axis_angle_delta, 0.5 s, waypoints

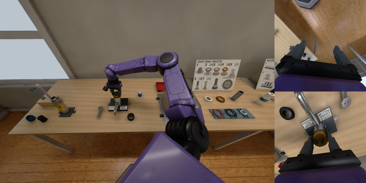R 561 -303 139, 0 0 -100, 87 49 0, 48. L 476 343 400, 0 0 -100, 0 100 0, 94. Base. Head -46 45. Camera 106 -59 665, 48 -51 -71, -73 -69 0

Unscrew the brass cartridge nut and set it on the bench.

right position: 0.0 0.1 0.0; rotation: 0.00 0.00 1.00 45.3; gripper: 5.8
left position: 0.0 0.0 0.0
base: 0.0 0.0 0.0
